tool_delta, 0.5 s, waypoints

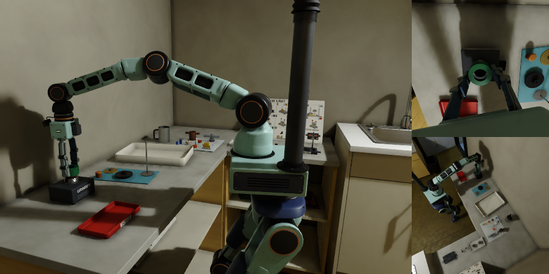R -505 376 1010, 1 100 0, 4 0 100, 57. Camera 494, 0 24 97, 100 -1 0

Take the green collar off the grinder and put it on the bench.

R427509477500500498485
